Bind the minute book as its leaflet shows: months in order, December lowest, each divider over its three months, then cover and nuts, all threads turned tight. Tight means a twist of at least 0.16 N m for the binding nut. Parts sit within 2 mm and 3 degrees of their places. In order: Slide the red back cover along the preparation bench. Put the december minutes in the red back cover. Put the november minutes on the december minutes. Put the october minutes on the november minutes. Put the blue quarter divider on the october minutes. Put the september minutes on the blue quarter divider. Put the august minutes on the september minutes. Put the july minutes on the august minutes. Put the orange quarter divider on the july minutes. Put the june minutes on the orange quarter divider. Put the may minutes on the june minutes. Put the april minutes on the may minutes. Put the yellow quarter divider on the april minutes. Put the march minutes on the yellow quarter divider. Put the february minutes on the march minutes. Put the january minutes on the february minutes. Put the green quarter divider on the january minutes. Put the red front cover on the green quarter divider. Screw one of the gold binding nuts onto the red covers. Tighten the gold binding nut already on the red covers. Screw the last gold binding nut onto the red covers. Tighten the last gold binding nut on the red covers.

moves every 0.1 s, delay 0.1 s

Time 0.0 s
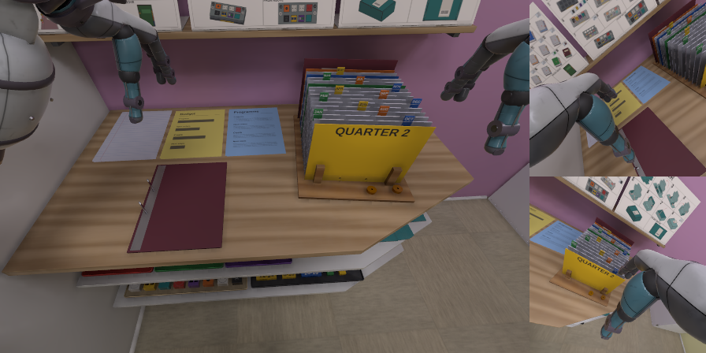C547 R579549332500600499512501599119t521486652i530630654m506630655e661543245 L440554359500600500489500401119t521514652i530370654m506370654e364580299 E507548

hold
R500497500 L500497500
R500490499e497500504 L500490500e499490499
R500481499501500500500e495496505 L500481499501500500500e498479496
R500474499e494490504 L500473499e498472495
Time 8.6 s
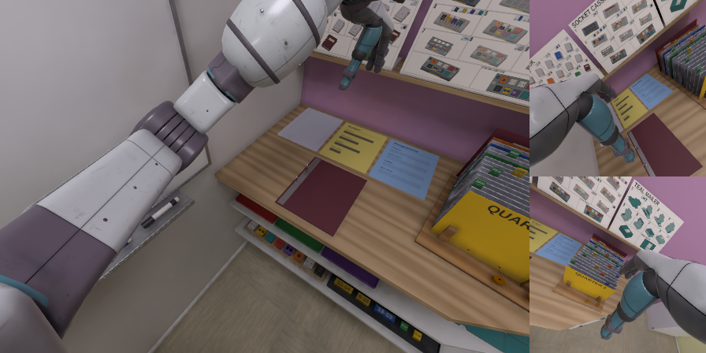C545 R641556296500600500568500573119t521486652i530630654m506630655e645496162 L546561399500600500432500426119t521514652i530370654m506370654e443570340 E502546

E396456
E397456
E418465
hold
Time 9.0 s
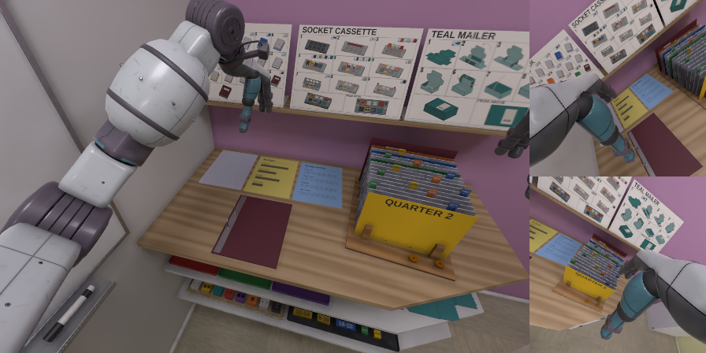C535 R602559346500600500533500594119t521486652i530630654m506630655e660500226 L473564402500600500468500405119t521514652i530370654m506370654e403574306 E479536

hold
hold
hold
hold
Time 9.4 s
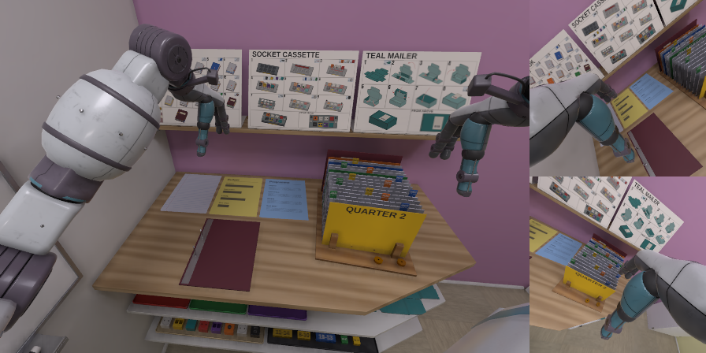C533 R592560354500600500525500597119t521486652i530629654m506630655e659501238 L459565399500600500475500403119t521514652i530370654m506370654e397574298 E474534

hold
hold
hold
Ri501500500
Ri502500500m501500500
Ri503500500m503500500
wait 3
Ri501500500
hold
R502503504t500502501i500495501m500497500 L499505500t500498501i500502501m500503500e495499498
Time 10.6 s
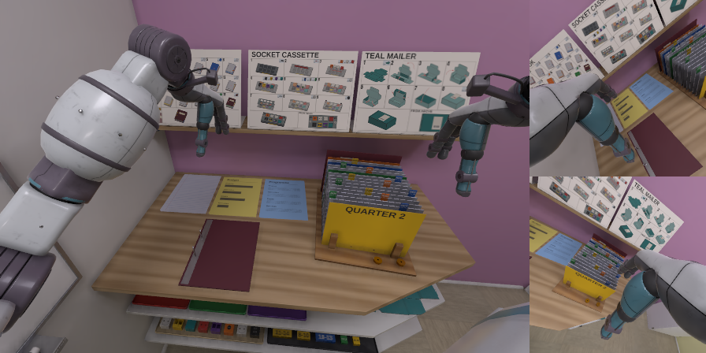C533 R592560354500600500525500597119t521486652i534629654m509630655e659501238 L459565399500600500475500403119t521514652i530370654m506370654e397574298 E474534

R508511514t500506501i500491501m500494500 L497518499t500494501i500506501m500506500e485499492
R514520525t500509501i500489500m500491500 L493533499t500491501i500509501m500509500e483509487
R518528535500499500500t500511501i500489500m500490500 L490545500500501500500t500490501i500510500m500511500e486523484
R522534541t500511501i500490500m500489500 L489553500t500490500i500510500m500511500e490532482
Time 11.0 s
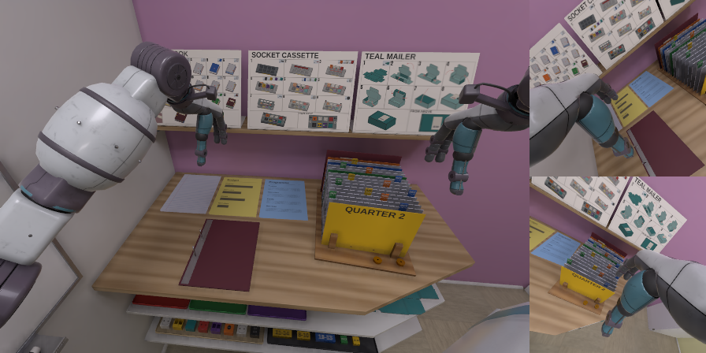C533 R597568363500600499525501597105t521494653i533617654m509621654e660503245 L457577399500600500475500403104t522504653i530380655m506379654e391578294 E474534

R524536545501499500500i500490500m500489500 L488557499t500489500i500510500m500511500e491534480
R525536545i500490500m500489500 L488556498500501499500t500489500i500510500m500511500e492532479
R525537545501499499500t500501498i500489500m500489500 L488558497t500489500i500511500m500511500e493531478
R525537545501499499500t500504499i500489500m501489500 L489559498500501500500t500489500i500511500m500511500e499535478
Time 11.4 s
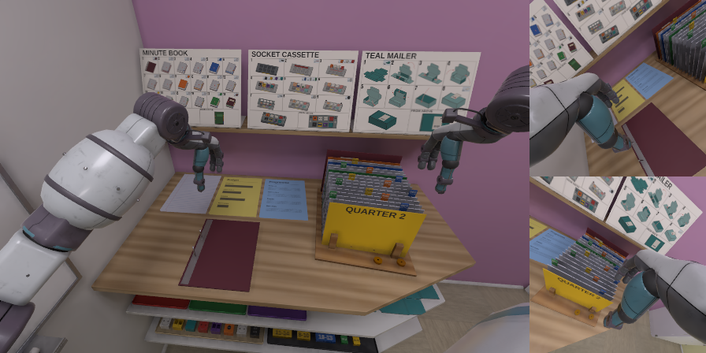C533 R608583381500600499524501597083t522502654i533604655m509607654e661509258 L452601398500600499474499404077t522491653i530393655m506393654e388592285 E474534

R525537546t500508499i500489500m501489500 L488559499t500490500i500511500m500511500e502536478
R525537545501499500500t500510500i500489500m500489500 L489559499500501500500t500491500i500505500m500505500
R525536544t500511500i500489500m500489500 L488558498t500498500i500505500m500505500
R523533540502499499500t500511500i500489500m500489500 L488557498501501500500t500498500m500503500
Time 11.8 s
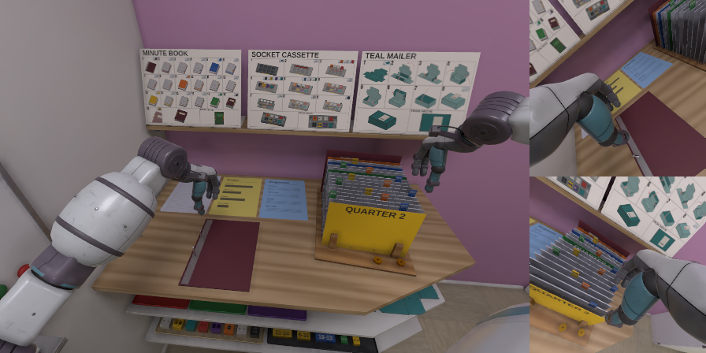C533 R620601402499600498522502598055t522515653i533588655m509592655e660518272 L446629397500600499472499404057t522481653i530404655m506403654e389605276 E474534

R518527534t500511500i500489500m500489500 L488557497t500501500i500501500m500501500
R513519524t500511500i500489500m500489500 L489552498t500491499i500506499m500503499
R507509512t500511500i500495500m500489500 L491542498t500499500i500501500m500501500
Rt500511500i500496500m500495500 L493530499500501500500t500496500i500503500m500502500
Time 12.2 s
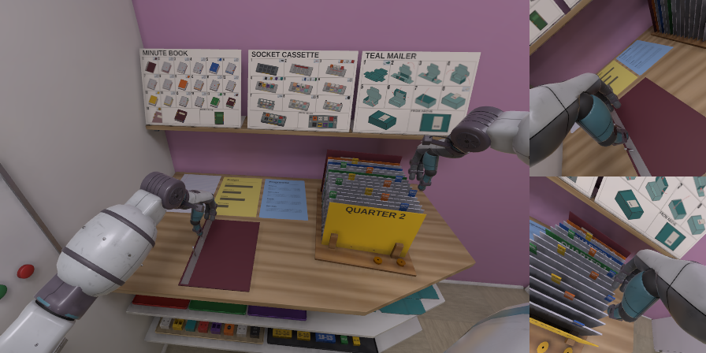C533 R624607411500600499521501598032t522526653i533577655m509580655e659523280 L442648396500600500472500404049t522477653i530408654m506406654e389614269 E474534

Rt500511500m500496500 L497516498t500502500i500498500m500500501
Rt500511500
R500501500500500500500t500505499i500496499m500495499
R500501501t499500500i500499500m500499500
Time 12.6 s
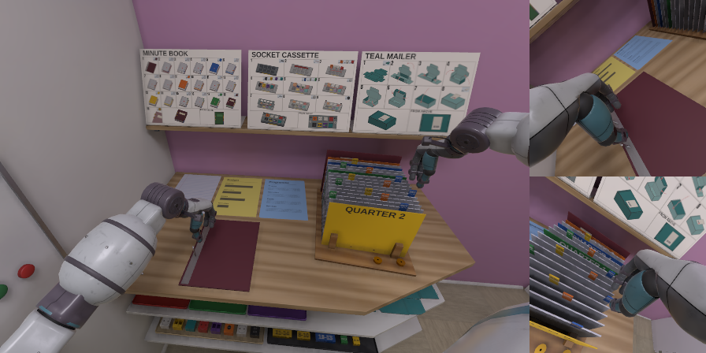C533 R624607411500600500522500598016t522539653i534575655m509575655e659523281 L441652396500600500471500404052t522478653i530406654m506406655e389615268 E474534

Rt500502500
Rt500506499i500499499m500499499
Rt500501500i500501500m500501500
Rt500501500 L500499500e505506499
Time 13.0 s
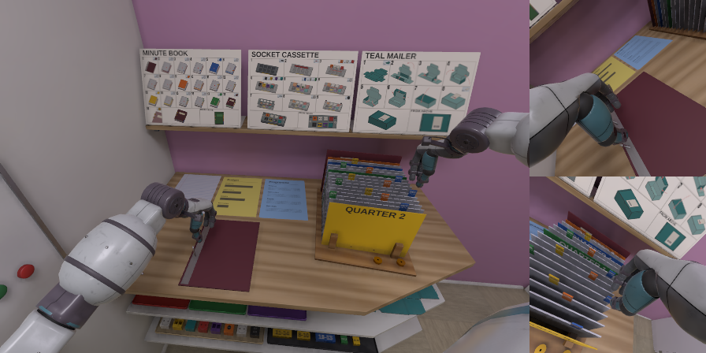C533 R624607411500600500521500598012t522542653i533573654m509574654e659523281 L441652396500600500471500404052t522478653i530406654m506406655e389615268 E474534

Le514514497
Le521520496
L500500501e524520497
Le517514497
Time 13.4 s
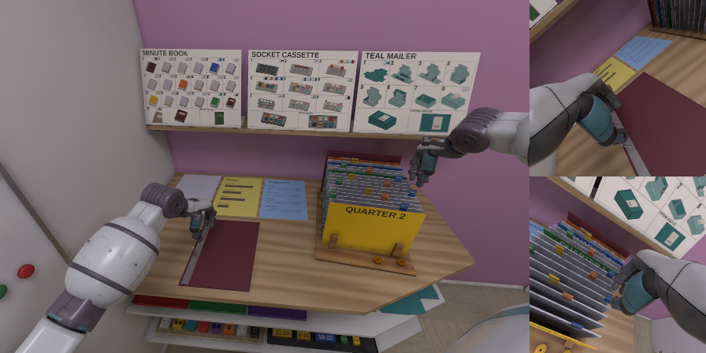C533 R624607411500600500522500598014t522541653i534575655m509575654e659523281 L441652396500600500471500404052t522478653i530406654m506406655e397622267 E474534

hold
hold
hold
hold
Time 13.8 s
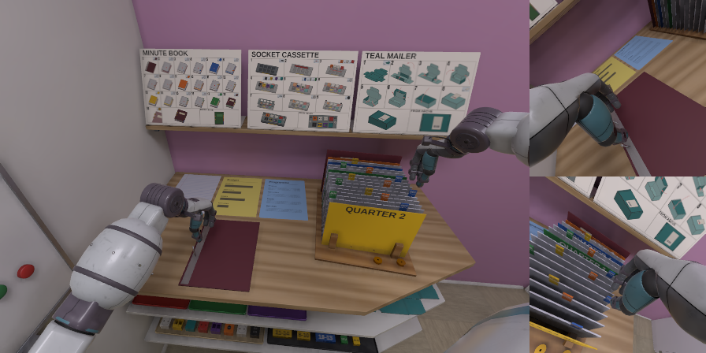C533 R624607411500600500521500598014t522541653i534575655m509575654e659523281 L441652396500600500471500404052t522478653i530406654m506406655e399623267 E474534

hold
L503511500501500500500
L506523500
L506532499
L503531500
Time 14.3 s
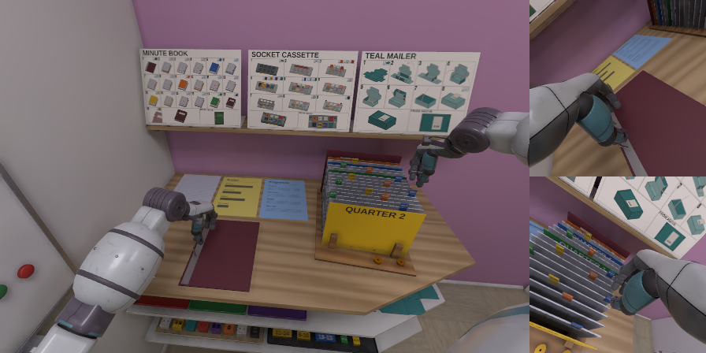C533 R624607411500600500521500598014t522541653i534575655m509575654e659523281 L443658396500600500471500404052t522478653i530406654m506406655e401626265 E474534

L499529500
L496522501
L491513501
L487507501
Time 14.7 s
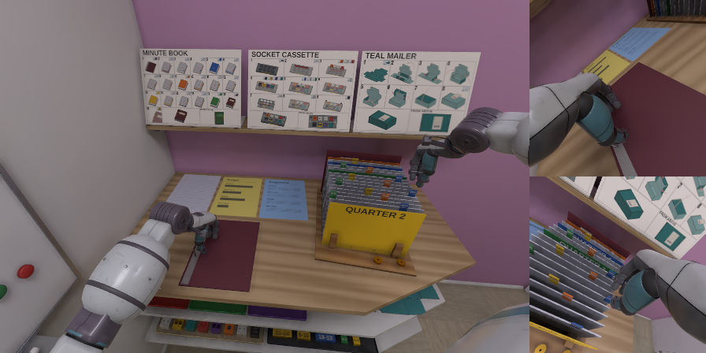C533 R624607411500600500522500598014t522541653i534575655m509575654e659523281 L442669396500600500471500404052t522478653i530406654m506406655e402628264 E474534

L480502501500499499500
L475500502
L468500503500500500500
L462500504t498500500
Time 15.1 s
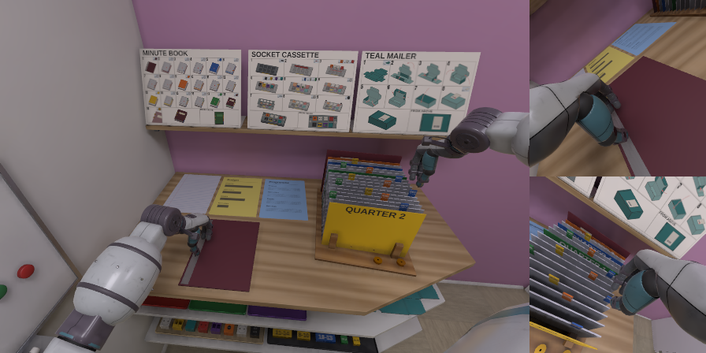C533 R624607411500600500521500598014t522541653i534575655m509575654e659523281 L434670397501600500471500404052t523478653i530406654m506406655e398626263 E474534

L458500504m499500499
L459500504t497500500
L463500504
L471500503t496500500
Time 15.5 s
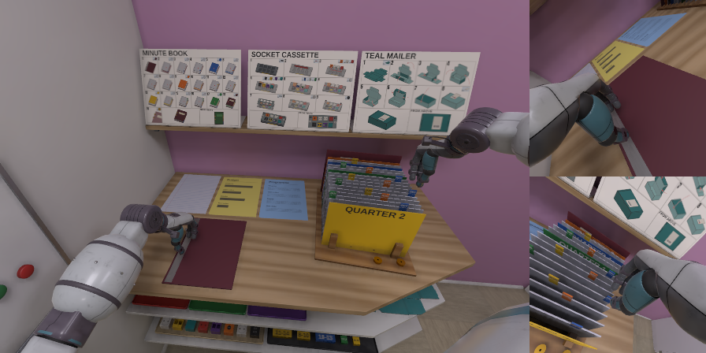C533 R624607411500600500521500598014t522541653i534575655m509575654e659523281 L416670399500600500471500404052t523478653i530406654m506405654e393623262 E474534

L487497501
L500493500
L507486500
L507479499
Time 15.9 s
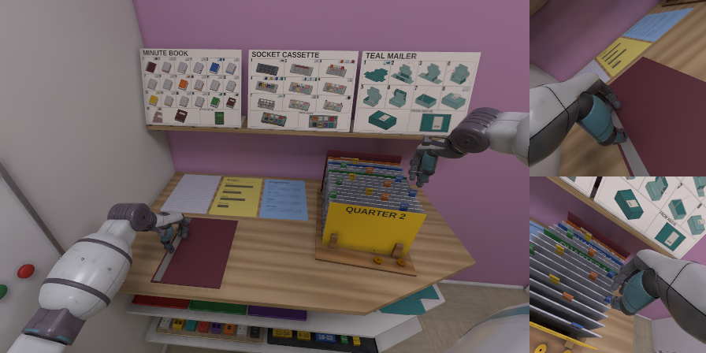C533 R624607411500600500521500598014t522541653i534575655m509575654e659523281 L414667399500600500471500404052t520478653i530406654m506405654e392622263 E474534

L503473500t501500500
L497471501500498500500t502500500
L490473504500495500500
L484477506501491500500
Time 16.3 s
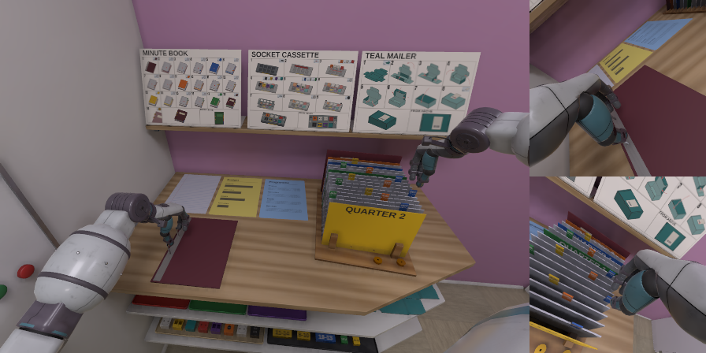C533 R624607411500600500521500598014t522541653i534575655m509575654e659523281 L413656399500600501475501403052t521478653i530406654m506405654e389619264 E474534

L477480510501487500500
L472483512501484500500
L470485513502483500500
L470485513502482500500
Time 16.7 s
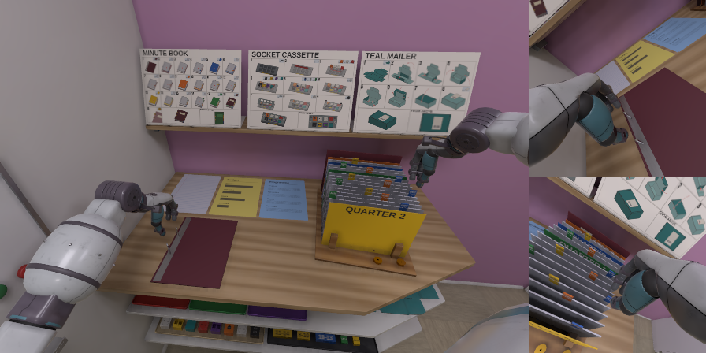C533 R624607411500600500522500598014t522541653i534575655m509575654e659523281 L404649403500600502493502400052t521478653i530406654m506405654e388616266 E474534

L471485513502482500500
L471484512502483501500
L475488510501486501500
L481490509501488501500
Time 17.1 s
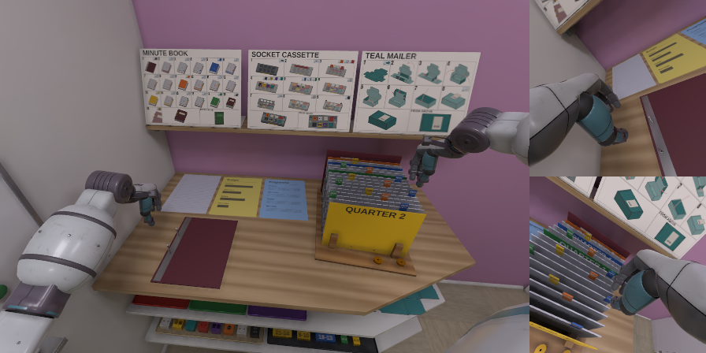C533 R624607411500600500522500598014t522541653i534575655m509575654e659523281 L391642409500600505518505402052t521478653i530406654m506405654e388613269 E474534

L489494506501493501500
hold
hold
hold
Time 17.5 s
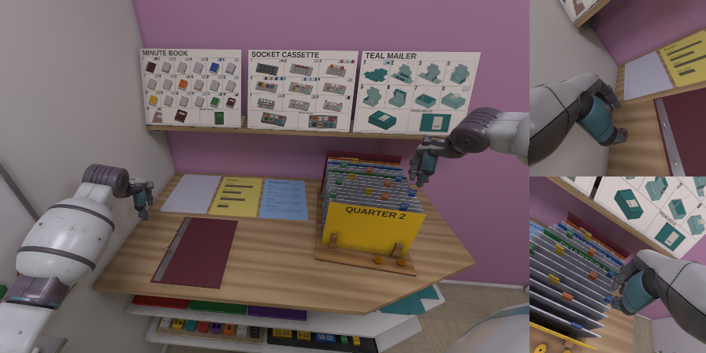C533 R624607411500600500521500598014t522541653i534575655m509575654e659523281 L387640410499600505526505404052t521478653i530406654m506405654e389612271 E474534

R500504500
R500510501
R500513501
R500512502
